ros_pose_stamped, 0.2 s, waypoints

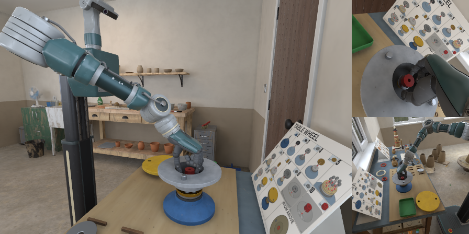R 586 -229 140, -2 -1 -100, 96 29 -2, 23, tips 15 20 124, 15 74 125, 6 44 74, -10 40 66, -21 39 60. Base. Camera 701 -738 400, -29 94 -17, 95 30 1
pose: {position: {x: 0.5858, y: -0.2292, z: 0.1405}, orientation: {x: -0.595, y: -0.804, z: 0.010, w: 0.004}}
gripper: {position: 0.0235}
thumb: {thumb_x: 0.0148, thumb_y: 0.0202, thumb_z: 0.1243}
index: {index_x: 0.0155, index_y: 0.0737, index_z: 0.1250}
middle: {middle_x: 0.0060, middle_y: 0.0436, middle_z: 0.0742}
ring: {ring_x: -0.0102, ring_y: 0.0403, ring_z: 0.0663}
little: {little_x: -0.0213, little_y: 0.0389, little_z: 0.0596}
base: {forward: 0.0000, left: 0.0000, turn_left: 0.000}

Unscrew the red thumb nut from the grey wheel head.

pose: {position: {x: 0.5870, y: -0.2291, z: 0.1409}, orientation: {x: -0.692, y: -0.721, z: 0.007, w: 0.001}}
gripper: {position: 0.0237}
thumb: {thumb_x: 0.0150, thumb_y: 0.0202, thumb_z: 0.1243}
index: {index_x: 0.0155, index_y: 0.0738, index_z: 0.1249}
middle: {middle_x: 0.0060, middle_y: 0.0437, middle_z: 0.0744}
ring: {ring_x: -0.0102, ring_y: 0.0405, ring_z: 0.0658}
little: {little_x: -0.0209, little_y: 0.0389, little_z: 0.0597}
base: {forward: -0.0001, left: -0.0002, turn_left: 0.000}
